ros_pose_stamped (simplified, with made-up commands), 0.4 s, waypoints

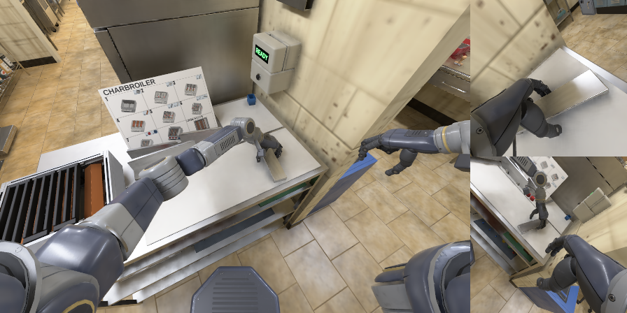R 402 -401 237, 0 0 -100, 76 65 0, 58, tips 15 11 125, 24 83 125, 6 84 125, -10 40 66, -21 39 59. L 588 -146 26, 1 -3 -100, -35 94 -3, 71, tips 15 -4 124, 24 -90 125, 6 -91 125, -10 -40 66, -21 -39 59. Base. Head 0 52. Camera 109 -2 647, 61 0 -79, 0 -100 0
right_pose: {position: {x: 0.4023, y: -0.4012, z: 0.2374}, orientation: {x: 0.421, y: 0.907, z: 0.002, w: 0.001}}
right_gripper: {position: 0.0579}
right_thumb: {thumb_x: 0.0150, thumb_y: 0.0105, thumb_z: 0.1246}
right_index: {index_x: 0.0236, index_y: 0.0832, index_z: 0.1254}
right_middle: {middle_x: 0.0059, middle_y: 0.0836, middle_z: 0.1252}
right_ring: {ring_x: -0.0096, ring_y: 0.0397, ring_z: 0.0660}
right_little: {little_x: -0.0208, little_y: 0.0385, little_z: 0.0593}
left_pose: {position: {x: 0.5878, y: -0.1455, z: 0.0261}, orientation: {x: -0.176, y: 0.984, z: -0.018, w: 0.001}}
left_gripper: {position: 0.0715}
left_thumb: {thumb_x: 0.0147, thumb_y: -0.0037, thumb_z: 0.1243}
left_index: {index_x: 0.0241, index_y: -0.0898, index_z: 0.1251}
left_middle: {middle_x: 0.0062, middle_y: -0.0905, middle_z: 0.1252}
left_ring: {ring_x: -0.0098, ring_y: -0.0403, ring_z: 0.0658}
left_little: {little_x: -0.0212, little_y: -0.0391, little_z: 0.0594}
base: {forward: 0.0000, left: 0.0000, turn_left: 0.000}
head: {pan: 0.000, tilt: 0.908}

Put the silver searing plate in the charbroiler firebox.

right_pose: {position: {x: 0.4023, y: -0.4014, z: 0.2375}, orientation: {x: 0.418, y: 0.908, z: 0.001, w: 0.001}}
right_gripper: {position: 0.0576}
right_thumb: {thumb_x: 0.0153, thumb_y: 0.0108, thumb_z: 0.1244}
right_index: {index_x: 0.0238, index_y: 0.0832, index_z: 0.1254}
right_middle: {middle_x: 0.0063, middle_y: 0.0829, middle_z: 0.1253}
right_ring: {ring_x: -0.0097, ring_y: 0.0397, ring_z: 0.0656}
right_little: {little_x: -0.0205, little_y: 0.0386, little_z: 0.0593}
left_pose: {position: {x: 0.5898, y: -0.1495, z: 0.0261}, orientation: {x: -0.153, y: 0.988, z: -0.012, w: 0.000}}
left_gripper: {position: 0.0611}
left_thumb: {thumb_x: 0.0147, thumb_y: -0.0069, thumb_z: 0.1243}
left_index: {index_x: 0.0241, index_y: -0.0864, index_z: 0.1250}
left_middle: {middle_x: 0.0062, middle_y: -0.0874, middle_z: 0.1252}
left_ring: {ring_x: -0.0098, ring_y: -0.0403, ring_z: 0.0668}
left_little: {little_x: -0.0212, little_y: -0.0391, little_z: 0.0604}
base: {forward: 0.0005, left: -0.0006, turn_left: 0.000}
